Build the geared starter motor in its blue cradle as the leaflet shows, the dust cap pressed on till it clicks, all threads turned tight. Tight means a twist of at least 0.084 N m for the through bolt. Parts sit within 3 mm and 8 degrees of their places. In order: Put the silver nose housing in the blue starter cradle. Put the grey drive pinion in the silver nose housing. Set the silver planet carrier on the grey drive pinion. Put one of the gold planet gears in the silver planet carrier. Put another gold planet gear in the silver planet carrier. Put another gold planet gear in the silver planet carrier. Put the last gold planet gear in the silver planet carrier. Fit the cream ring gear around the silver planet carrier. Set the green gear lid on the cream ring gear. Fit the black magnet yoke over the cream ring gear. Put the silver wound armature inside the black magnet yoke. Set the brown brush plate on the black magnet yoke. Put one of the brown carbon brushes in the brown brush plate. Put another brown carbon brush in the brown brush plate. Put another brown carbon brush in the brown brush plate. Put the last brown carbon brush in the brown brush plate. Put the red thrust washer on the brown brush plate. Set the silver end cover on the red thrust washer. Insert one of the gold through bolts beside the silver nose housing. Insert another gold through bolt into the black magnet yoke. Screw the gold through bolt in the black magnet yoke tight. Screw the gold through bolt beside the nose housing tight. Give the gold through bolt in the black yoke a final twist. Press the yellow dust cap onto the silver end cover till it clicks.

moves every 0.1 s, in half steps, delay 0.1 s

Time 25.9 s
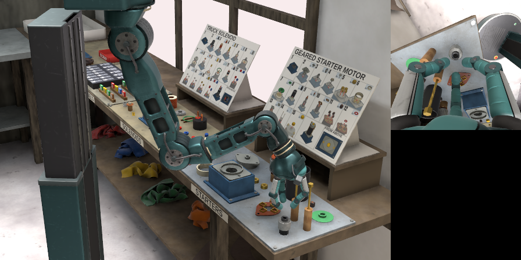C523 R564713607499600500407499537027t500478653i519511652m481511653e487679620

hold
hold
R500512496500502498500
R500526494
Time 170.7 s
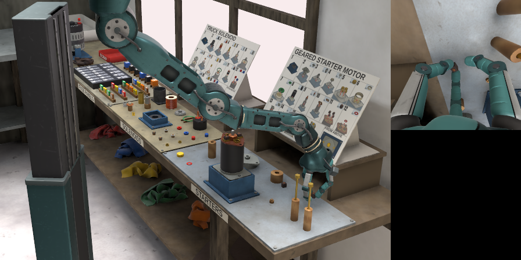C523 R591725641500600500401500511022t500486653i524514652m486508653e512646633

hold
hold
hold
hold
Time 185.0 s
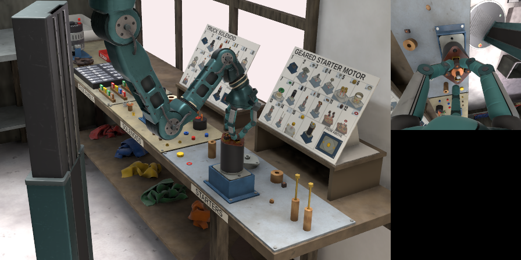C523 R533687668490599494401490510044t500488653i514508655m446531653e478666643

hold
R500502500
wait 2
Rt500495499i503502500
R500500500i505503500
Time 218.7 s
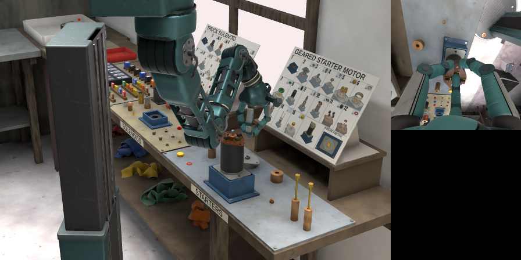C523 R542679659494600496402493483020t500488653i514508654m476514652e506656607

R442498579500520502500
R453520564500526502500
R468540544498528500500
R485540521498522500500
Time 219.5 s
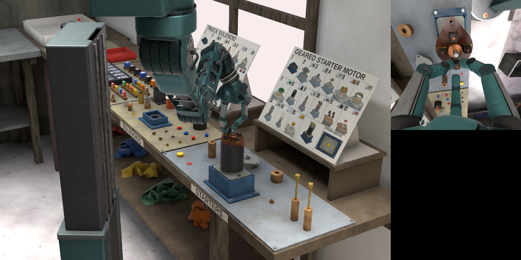C523 R527686678491600496401492509020t500488653i514508654m476514652e500646621

hold
R498506502498500500500
R498510502498502498500
R500510500
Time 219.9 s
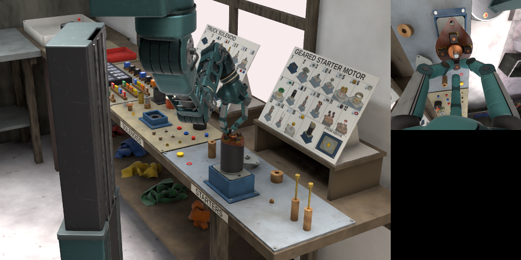C523 R527687678491600495401492509020t500488653i514508654m476514652e500646621

R500512500
hold
hold
hold
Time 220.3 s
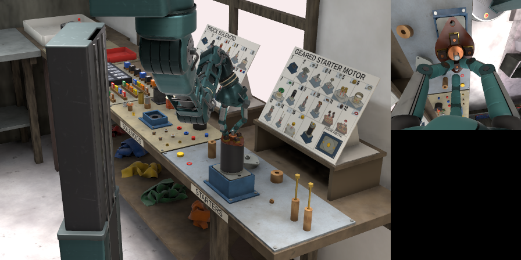C523 R527689679492600495401493510020t500488652i514508654m476514652e499646621

Rt500495499i505503500
Ri504502500
Rt500495499i504502500
Rt500493500i503502500
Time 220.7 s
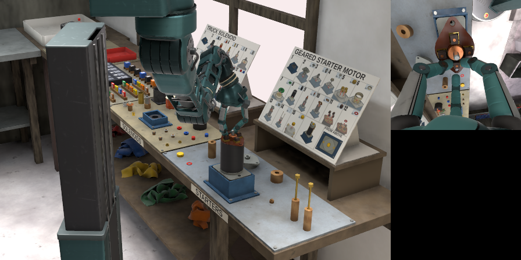C523 R527689679492600495401493510025t500484652i517510654m476514652e499646621

Rt500494501i502501499
Rt500496501
Ri500500499
hold
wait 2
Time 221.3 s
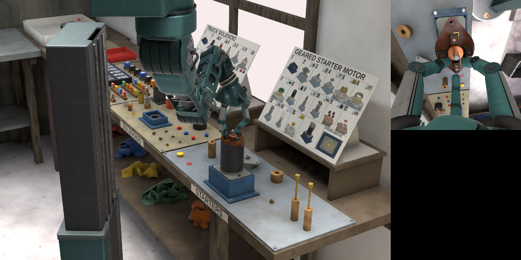C523 R527689679492600495401493510030t500478652i518511653m476514652e499646621

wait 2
R500480498
R506460496
R533448488498506500500
R563448477498514500500
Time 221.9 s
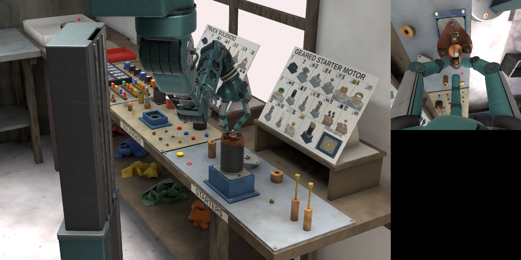C523 R528683678492600495401493510030t500478652i518511653m476514652e500645621

R588462469498520500500
R600478463498524500500
R604488460498526498500
R604492460498526498500
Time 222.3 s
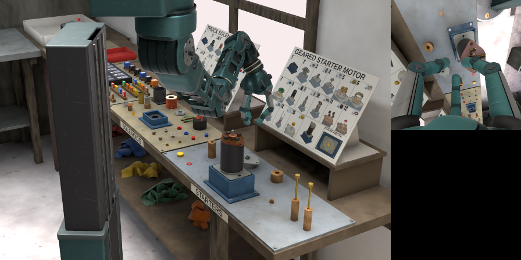C523 R548676671491600495404493526030t500478652i518511653m476514652e510641622

R602494461498526498500
R600494463498524498500
R600496463498522498500
R596496465498520498500
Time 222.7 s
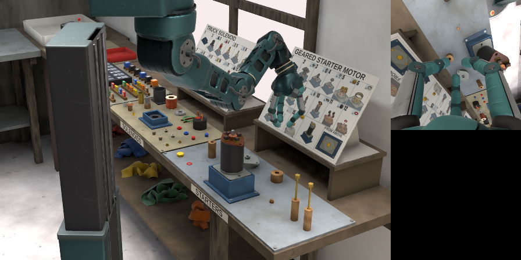C523 R571674662492600495411495544030t500478652i518511653m476514652e523635620

R574496472498514498500
R549498481498508498500
R525498489
hold
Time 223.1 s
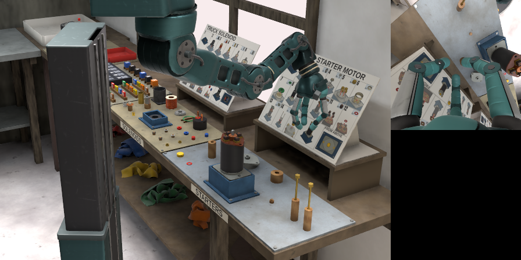C523 R585674657492599495415496553030t500478652i518511653m476514652e533626619

hold
hold
hold
hold
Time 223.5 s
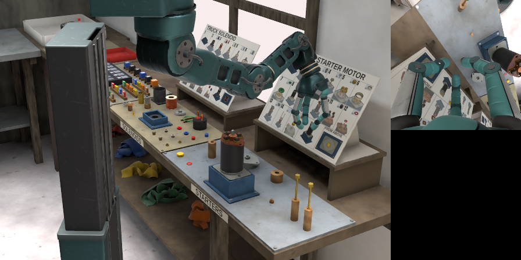C523 R585674657492600495415496553030t500478652i518511653m476514652e534626619

B500500502
B499500506
B498500514
B497500521
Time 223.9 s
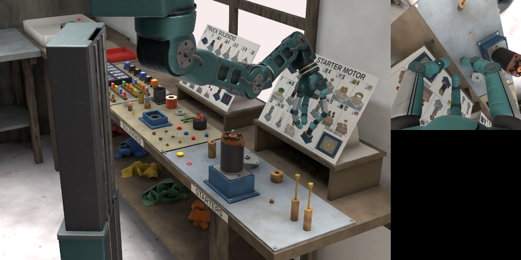C523 R584674658492600494414496552030t500478652i518511653m476514652e533626619

R498500502 B497500528
R498500502 B496500535
R498500502 B495500541
B494500547
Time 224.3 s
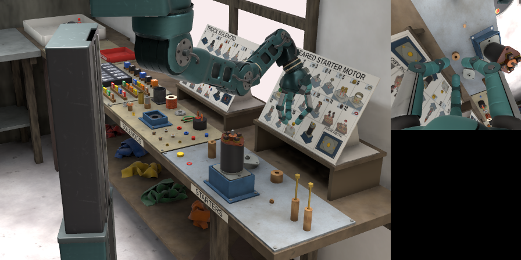C523 R573674669493600494410496543030t500478652i518511653m476514652e526626625

B493500553
B492500558
R498498501 B492500563
B491499568
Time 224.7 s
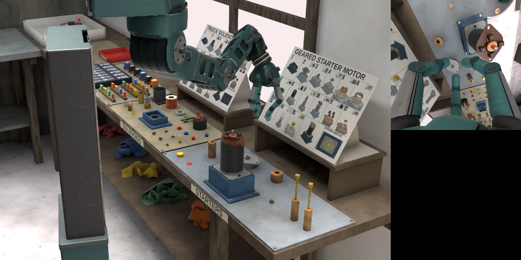C523 R550674685494600493404496528030t500478652i518511653m476514652e512626633

B491499572
B490499574
B490499577
B489499580
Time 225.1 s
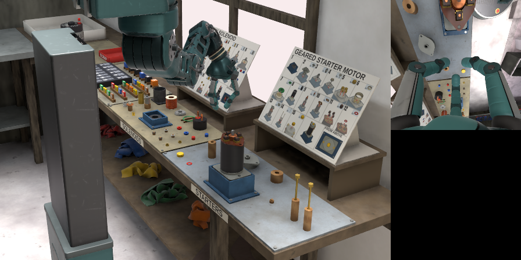C523 R516674701496600491400496506030t500478652i518511653m476514652e491626642

R498500499 B489499582
B490499582
B490499584
B489499583
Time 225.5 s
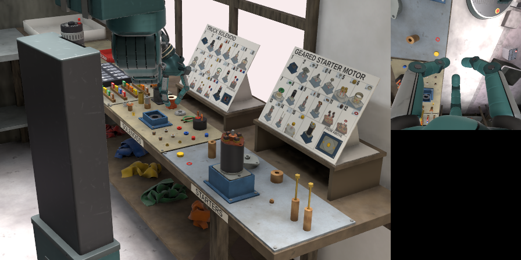C523 R474674709498600491402496481030t500478652i518511653m476514652e465626645

B489499582
B490499580
B490499578
B490499576
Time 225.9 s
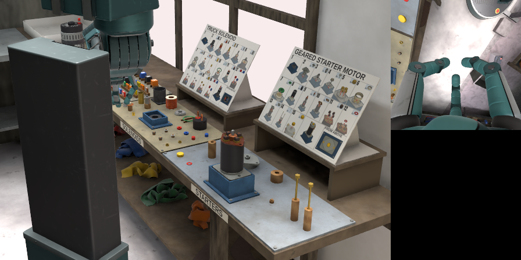C523 R432674706501600490410496457030t500478652i518511653m476514652e439626642

B490499573
B491499569
B492499565
B493499561
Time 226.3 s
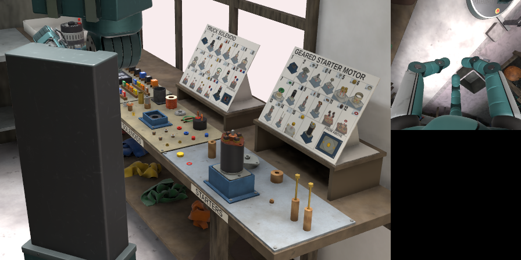C523 R396674694503600491421496438030t500478652i518511653m476514652e417626634

R502500501 B493499556
B493499549
B494499543
R504498499 B495499537
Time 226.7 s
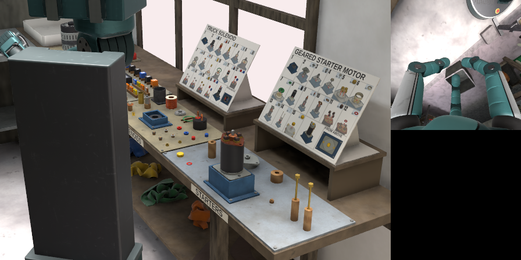C523 R372674681504600491433496426030t500478652i518511653m476514652e402625624

B496499531
B497499525
B498499518
R502502502 B499500511
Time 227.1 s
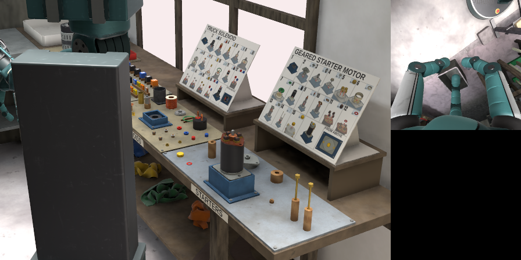C523 R360674672505600492440496420030t500478652i518511653m476514652e394626618

R502500502 B501500503
R502500502 B508499491
B519499475
R504502508 B530499462
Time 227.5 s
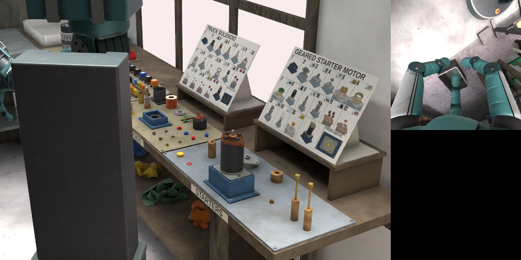C523 R363673675505600492438497421030t500478652i518511653m476514652e394626618

R507504514498502502500 B539498452
B546497441
B551497435
B551497436
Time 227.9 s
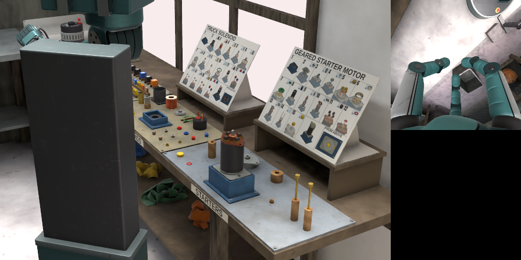C523 R390674706503600491425496433030t500478652i518511653m476514652e410626642

B547497439
B541498445
B532498458
B521499471
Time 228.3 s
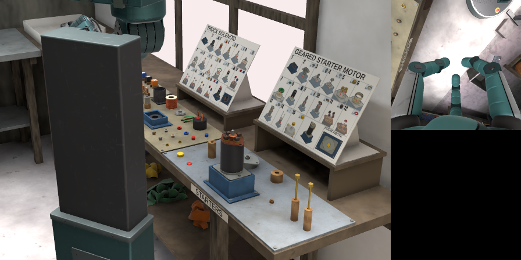C523 R425674734500600490415495448030t500478652i518511653m476514652e433626668

B509499488
R489496492
hold
hold
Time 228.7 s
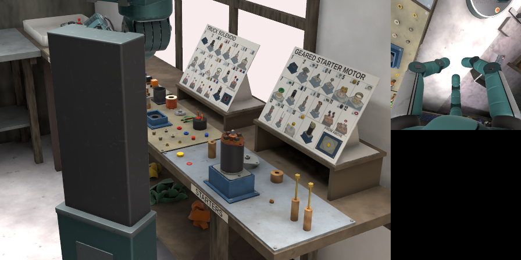C523 R431674737500600490413495451030t500478652i518511653m476514652e440626674

hold
hold
hold
hold
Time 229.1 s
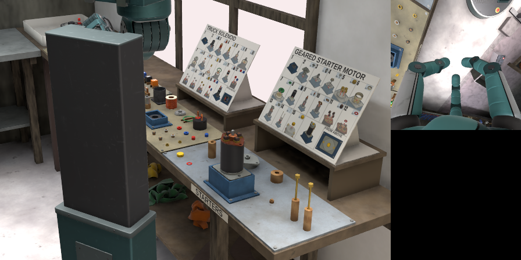C523 R432674737500600491413496451030t500478652i518511653m476514652e440626673

hold
R512510492t500492500i509505499m492505499 B500500500
R531524490t500484492i514508490m492505490
R550540485502500499500t500490487i508505484m497502484
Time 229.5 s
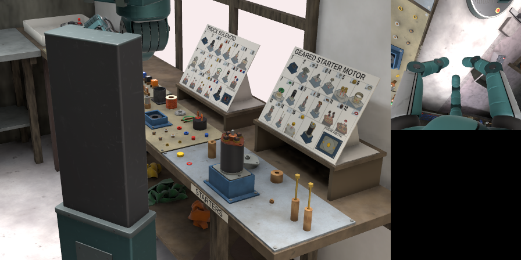C523 R433676736501600491413496451039t500474652i522513652m473516651e441627673

R567552482503498501500t500497486m502499487
R575560476503498501500t500506491i496498493m506496493
R576560473t500506496i492496498m508495498
R576562473504498500500i495497500m505497500
